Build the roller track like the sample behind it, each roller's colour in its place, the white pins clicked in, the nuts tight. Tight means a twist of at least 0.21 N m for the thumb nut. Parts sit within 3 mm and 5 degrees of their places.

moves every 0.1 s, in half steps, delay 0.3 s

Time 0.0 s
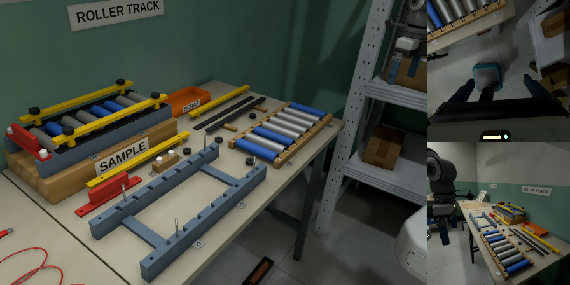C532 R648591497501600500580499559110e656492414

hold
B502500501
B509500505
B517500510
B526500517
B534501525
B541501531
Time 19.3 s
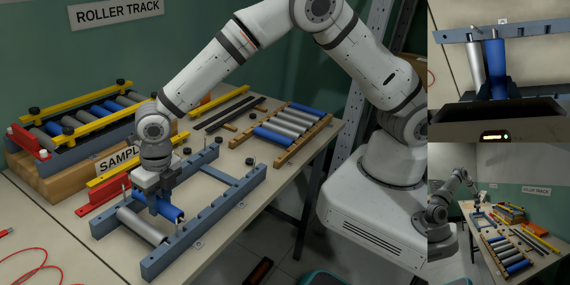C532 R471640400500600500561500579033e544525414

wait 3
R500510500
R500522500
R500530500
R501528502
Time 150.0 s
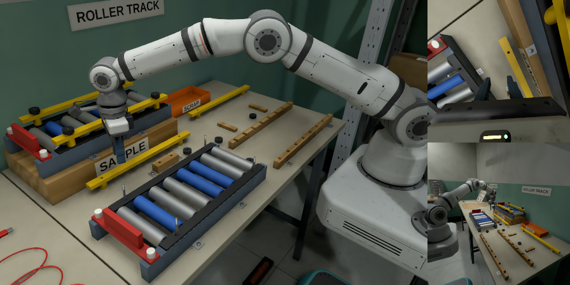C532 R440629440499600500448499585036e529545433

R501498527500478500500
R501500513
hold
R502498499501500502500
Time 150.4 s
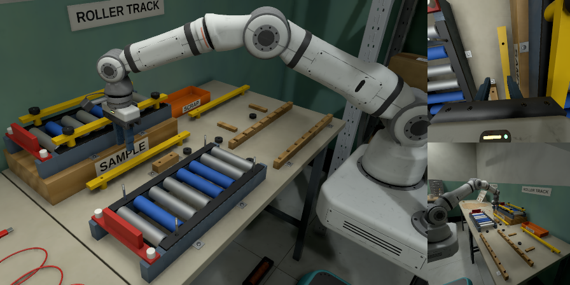C532 R441627451500600500424500565036e530545439

hold
hold
hold
hold
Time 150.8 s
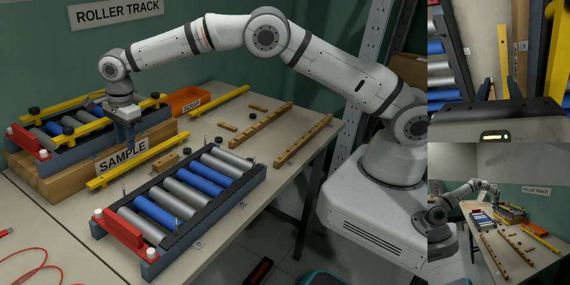C532 R441627452499600501422499563036e530545440

R512512523504500503500
R523524547507498508500
R533536564508498511500
R533542564509500513500
R526554556508500511500
R519560547507500508500
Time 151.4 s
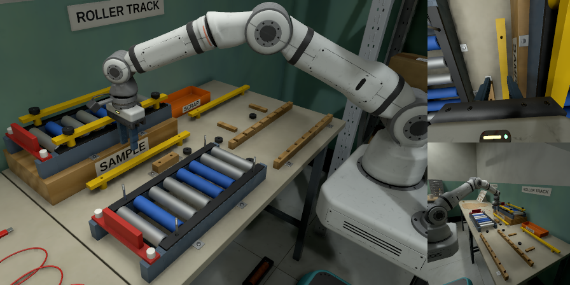C532 R443630456497600503422496563036e532542441

R507564530
R499562514503500501500
R496550505
R496532502
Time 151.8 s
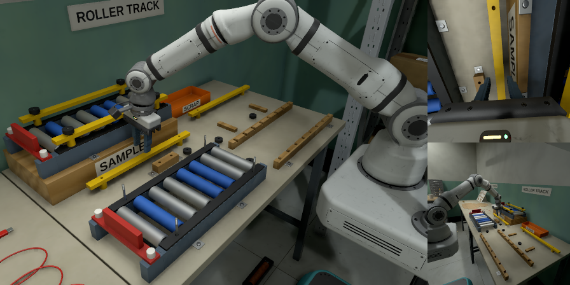C532 R449640468490599508423487562036e534538446

R498514501
hold
R500500500
hold
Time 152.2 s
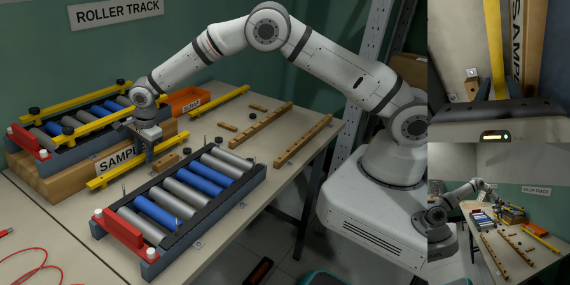C532 R448651470490599509423486562036e532544447

hold
R500500500500500500478
hold
hold
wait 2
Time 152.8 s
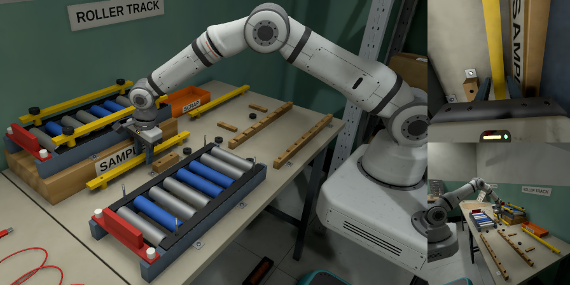C532 R448651470489599509423486562034e531544447

hold
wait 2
R500464500
R502426499
R505388493
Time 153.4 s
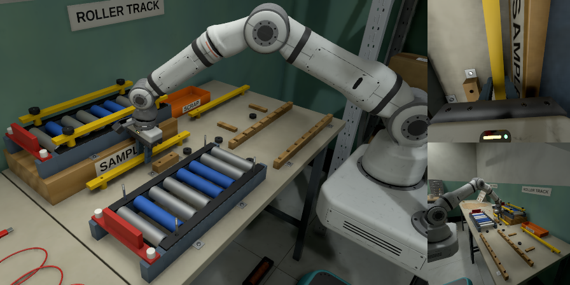C532 R448651470489599509423486562024e531544447

R517378481499500498500
R538386457497500495500
R561408432493500492500
R577446412492498489500
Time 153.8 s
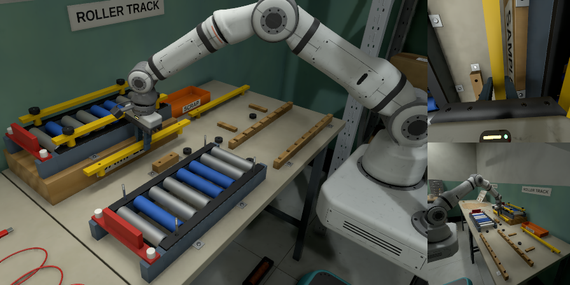C532 R449636469489599509423486562024e535538446

R584476404492498489500
R579500411492500489500
R565506428492500490500
R541516455
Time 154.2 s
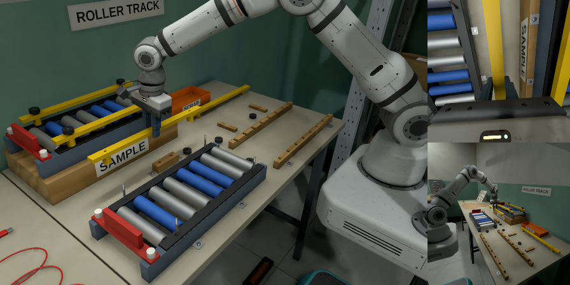C532 R461620455494600505422492562024e545522440

R520522478
R505518493499500498500
hold
hold
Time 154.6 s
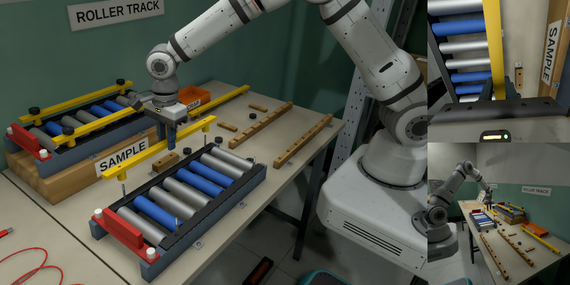C532 R472622442499600501421499562024e551516434

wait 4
R500494500501500502500
R500492500503500505500
R502494499506500506500
R502498499507500508500
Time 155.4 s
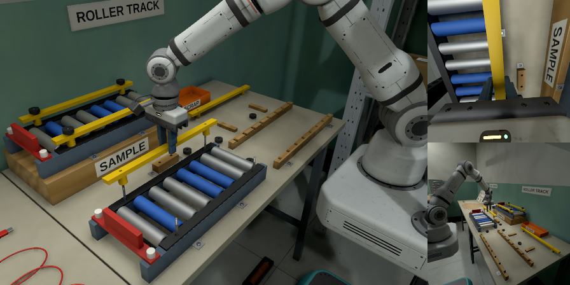C532 R472624441500600501421499562024e550516434

R499500498506500506500
R499500498505498504500
R502500499502500504500
R502500499501500502500
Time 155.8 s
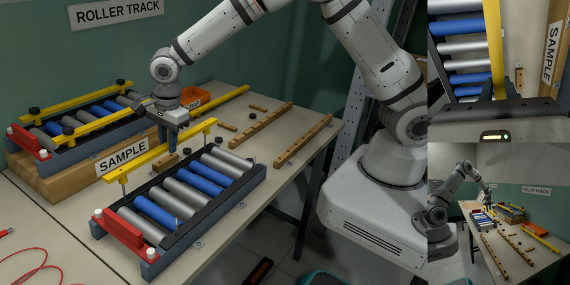C532 R472623441496600504422494562024e552515433

hold
hold
hold
hold
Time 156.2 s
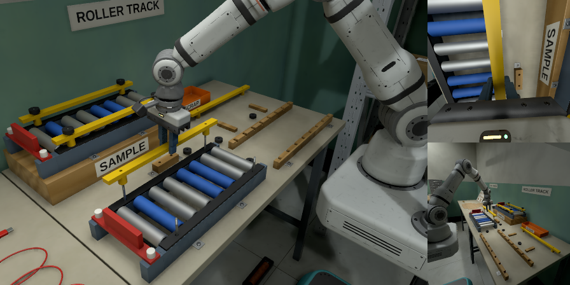C532 R472623441493600506422491561024e553514433

hold
R498500501501500502500
R498502501502500504500
R500506500
R502510499501500502500
R501518502
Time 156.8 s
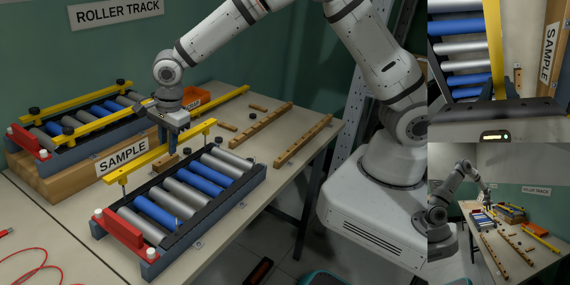C532 R472624441493600506421490561024e553514433

R501522502
R500530500
R499534498
R500536500
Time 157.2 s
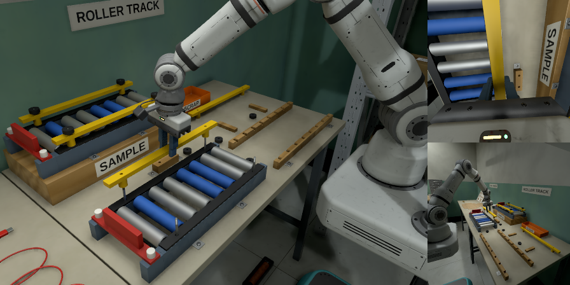C532 R472626441492599507421489561024e552514432

R501536502
R499532503
R500526500
R500516500
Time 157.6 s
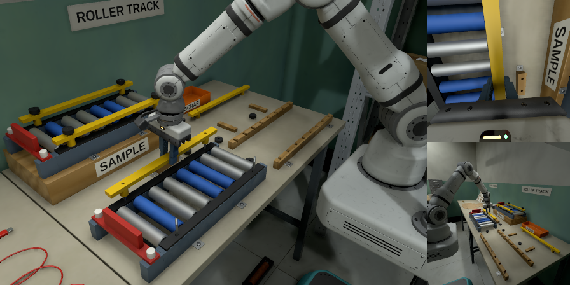C532 R472633441492600506422490561024e549517433

hold
hold
R500502500
hold
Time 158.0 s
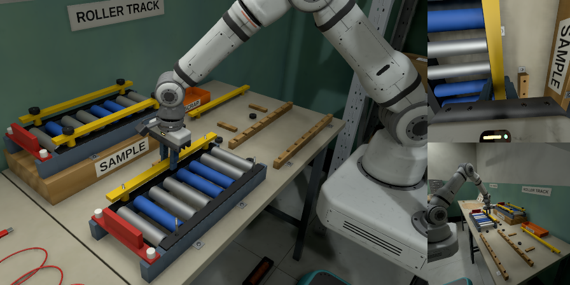C532 R472637441492599506421490561024e547519433

R500502500503500501513
hold
hold
hold
hold
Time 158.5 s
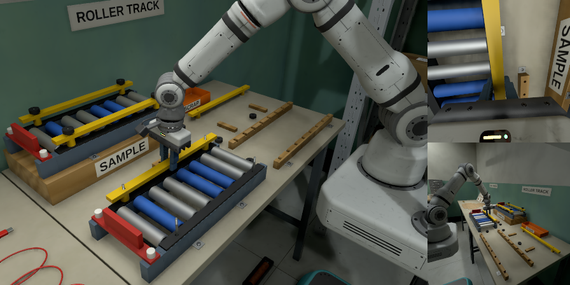C532 R472637441492600506421490561023e547519433

hold
hold
hold
R501468506
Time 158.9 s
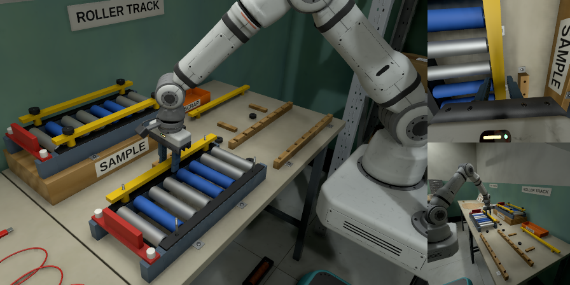C532 R472637441492599507422489561036e547519433

R502444517
R511446558
R520472599499500498500
R524492626496500497500
R525498630496502497500
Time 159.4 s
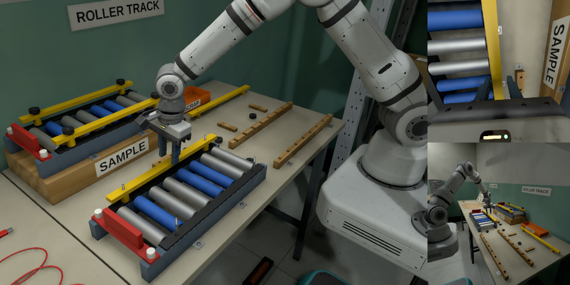C532 R472630443492599508421489561036e550517433

R526500627498502496500
R524500628
R524500628499500498500
R524498628499500498500
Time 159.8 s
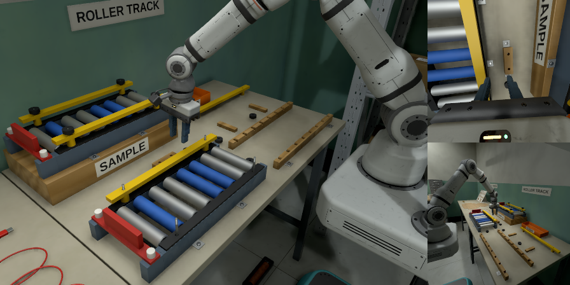C532 R478628468493600505422491562036e553515444

R526498627
R524500628499500498500
R524500628498500496500
R524500628
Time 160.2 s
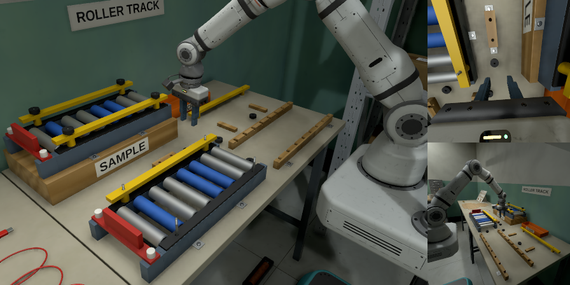C532 R484628493495600504422493562036e555517457

R524500628
R524500628499502498500
R524500628
R524502626498500496500
